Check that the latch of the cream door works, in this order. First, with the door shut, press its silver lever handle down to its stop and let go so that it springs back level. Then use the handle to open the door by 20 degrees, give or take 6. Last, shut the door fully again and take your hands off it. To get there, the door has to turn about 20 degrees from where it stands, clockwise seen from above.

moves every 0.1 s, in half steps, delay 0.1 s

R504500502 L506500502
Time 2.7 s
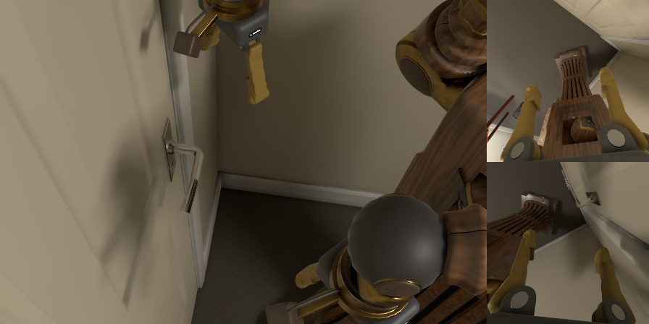C560 R503650372502600500439501579100e579580359 L534650287500600500439500579100e613587284

R502504496496500502500
R498512486492502506500
R492530466482504512500
R484546446472506520500
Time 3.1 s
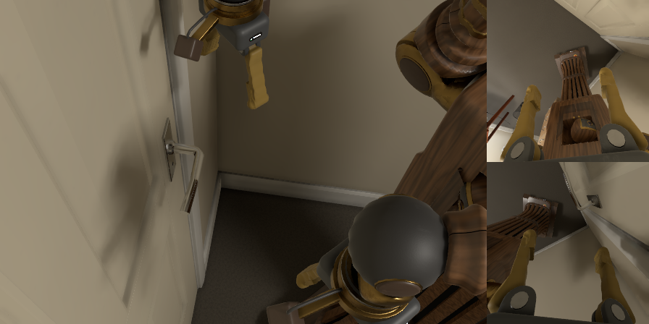C560 R502651370500600497440502580100e579580359 L534650287500600500439500579100e613587284

R477564428466508526500
R475574420464510532500
R475580418470512538500e472506492
R477580424476512542500e468506492
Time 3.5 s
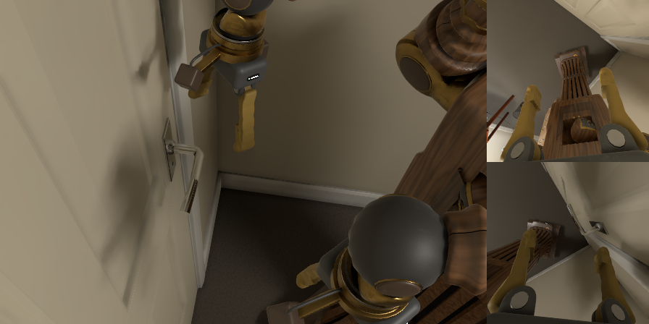C560 R498663357484596479443508581100e580579361 L534650287500600500439500579100e613587284

R481578434486512544500e460506494
R484576446496510544500
R490570464506510540500e407492563
R500560482512508530500e365496619
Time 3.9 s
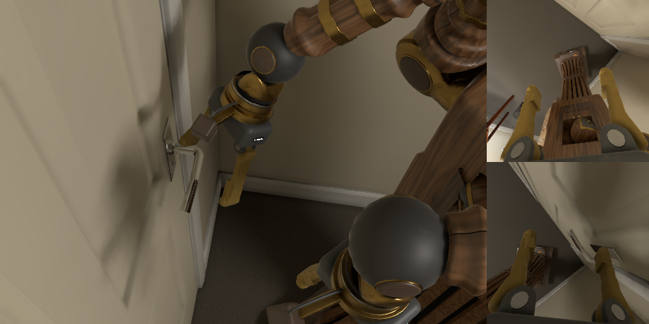C560 R494677345458587474447500585100e578578364 L534650287500600500439500579100e613587284

R504542492514506524500e333516653
R502528492512502522500e345538607
R498532494520502528500e378546509
R498540494532502536500e413544413
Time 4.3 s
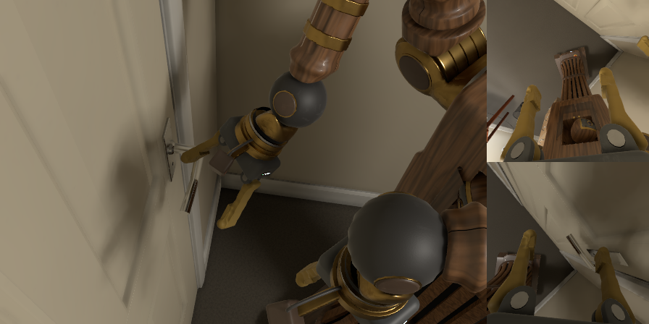C560 R493684343445581482450485585100e557578391 L534650288500600500439501579100e613587284

R502548498546500544500e443546342
R506550508556496548500
R512548518566490549500
R516542528576484551500
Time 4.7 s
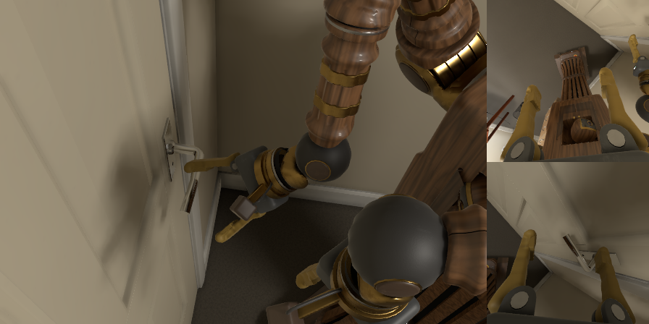C560 R493693342426567503458450576100e548584373 L534650287500600500439501579100e613587284

R520536534582478551500e492620316
R522530542586474549500e457640362
R522524544584470545500e427648409
R522520544578468541500e427646433
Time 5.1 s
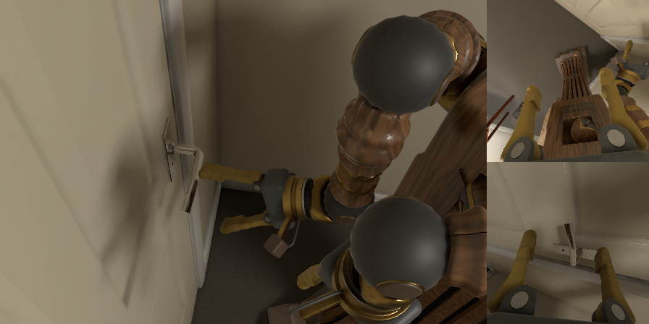C560 R496699348408535517472410535100e548601341 L534650287500600500439500579100e613587284

R522514536566472533500e446626454
R518508528548478524500e458596478
R512504518530486516500e470558492
hold
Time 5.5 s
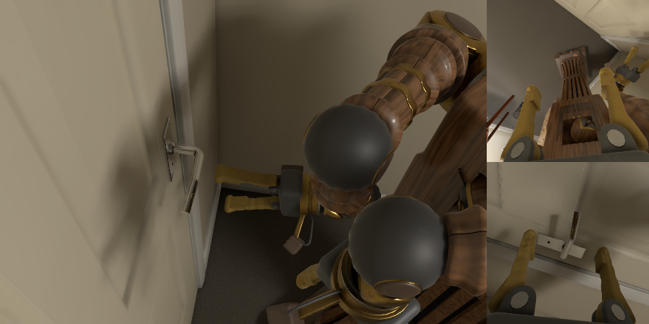C560 R499702353401512510488401495100e539624331 L534650287500600500439500579100e613587284

hold
R504500504
hold
R504500504
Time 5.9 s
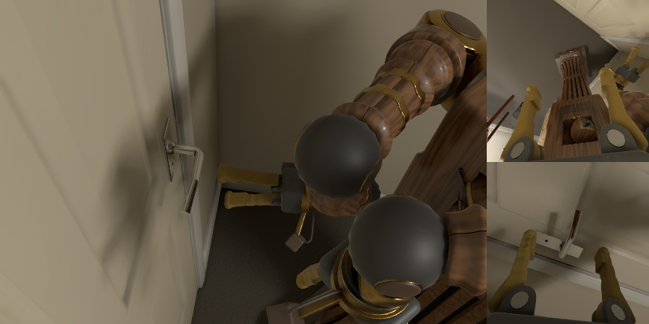C560 R499702354401509509490401491100e536628330 L534650287500600500439500579100e613587284

hold
hold
R508500506
hold
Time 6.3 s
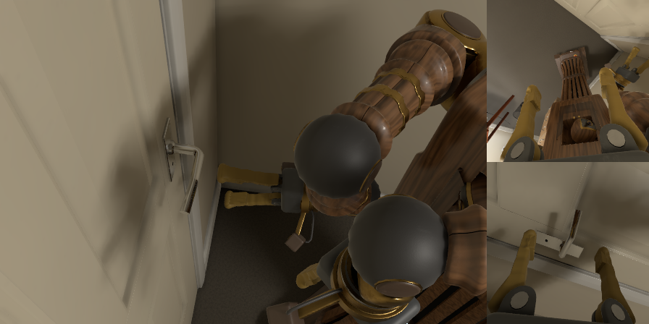C560 R499702354401509509490401491100e536628330 L534650287500600500439500579100e613587284

hold
hold
R492502500
R476506498
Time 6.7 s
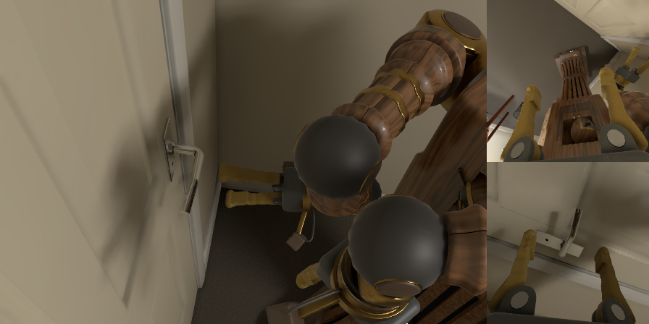C560 R500702355401509509490401491100e536628330 L534650287500600500439500579100e613587284

R458510494
R446514492
R442520492
R446524492
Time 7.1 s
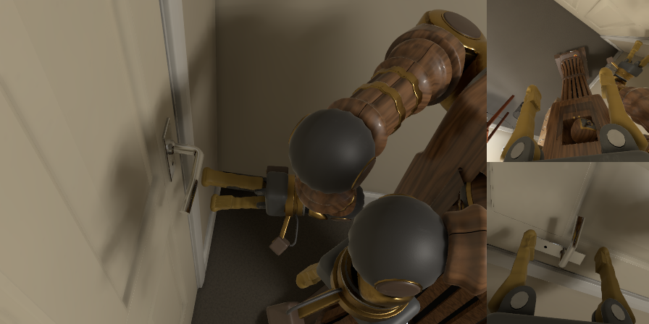C560 R492704353401509509490401491100e535627332 L534650287500600500439500579100e613587284

R460530496
R472534498
R488536504506500498500
R498538510514500498500
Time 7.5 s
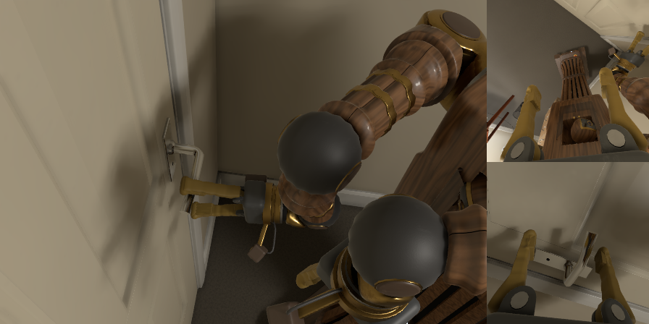C560 R484709352401509509490401491100e532630333 L534650287500600500439500579100e613587284

R506542518532500496500e494546490
R508546528548500492500
R510552538560500490500e496558490
R510550546564500489500e484556502
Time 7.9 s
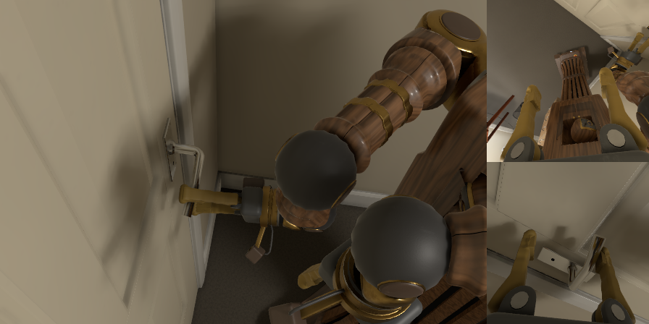C560 R484715354401509510488405470100e531637331 L534650287500600500439500579100e613587284

R510546550562502489500e482552506
R510542552556502492500
R510534548544502492500
R510528540532502494500
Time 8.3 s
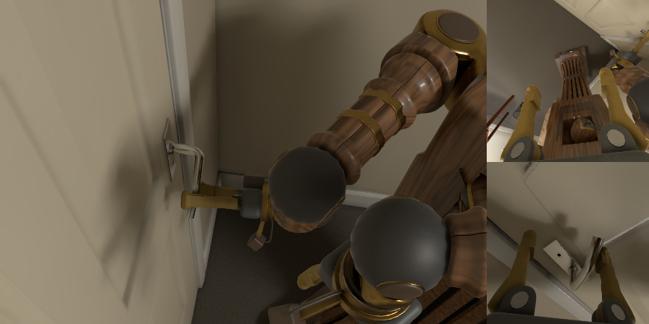C560 R485721361401509513485423438100e530645331 L534650287500600500439500579100e613587284

R510522530
R508520524508504496500
hold
hold
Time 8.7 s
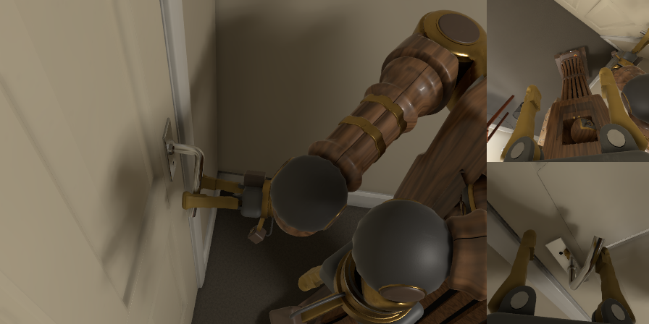C560 R485722363401508514484430430100e531648330 L535650286500600500439500579100e613587284

hold
R508516514494502496500
R506508504486502496500
R504496486468502500500
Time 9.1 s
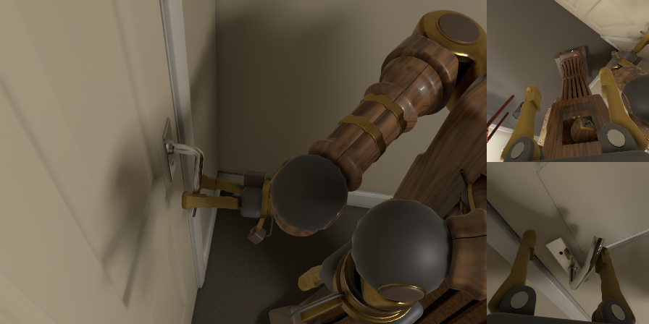C560 R485722363401508515484429431100e531648330 L535650287500600500439500579100e613587284

R500478470448500504500
R500460460434500507500
R498448460430500507485
R498438466434500507500e488422534
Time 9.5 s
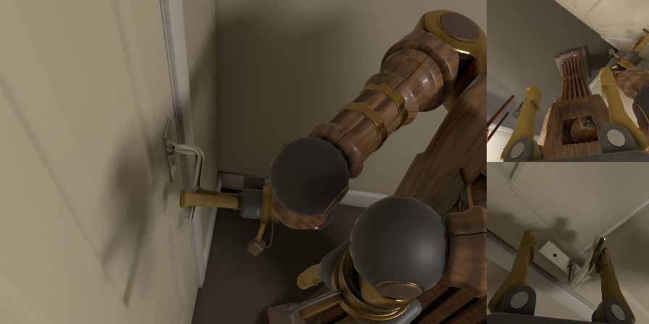C560 R484716356401509512486411456100e530641331 L534650287500600500439500579100e613587284

R498432474444500506460
R500438484458500504467
R500448490472500502500
R502464496484500502500
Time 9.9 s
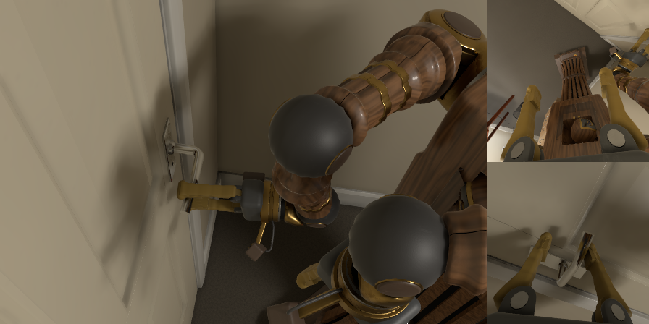C560 R484706352401510509489402486054e529628337 L534650287500600500439500579100e613587284

R502476500
hold
hold
R504498502
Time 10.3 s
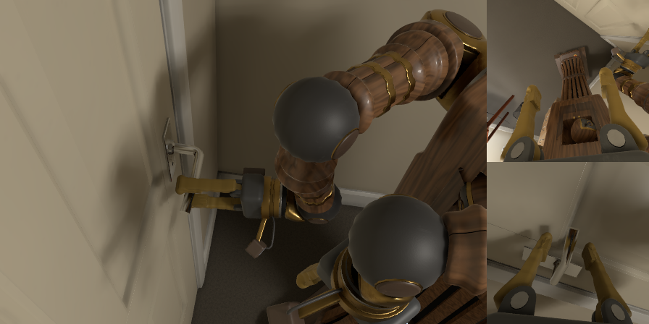C560 R483702351401509508490401491054e530622339 L534650287500600500439500579100e613587284

hold
hold
R504500502500500500460
R502500502500500500460
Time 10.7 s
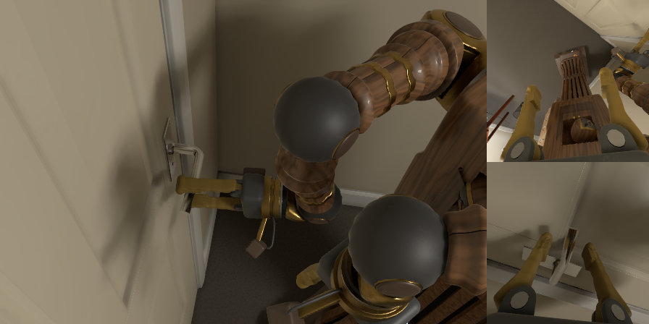C560 R484701351401509508490401491054e530622338 L534650287500600500439500579100e613587284

R502500502500500500460
R502500504500500500465
R504500504
hold
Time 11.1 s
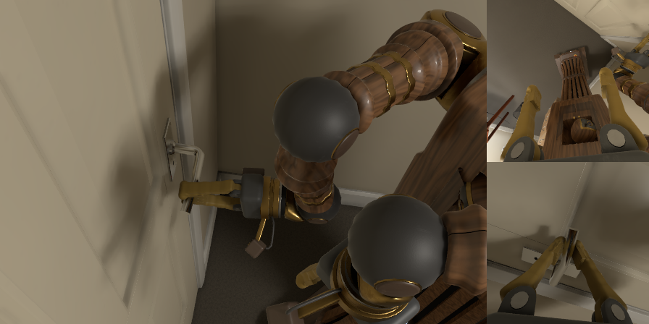C560 R483702351401509508490401491009e530622339 L534650287500600500439500579100e613587284

R506500504
R506508504508500500500
R506520504516500498500
R506534508534502496500
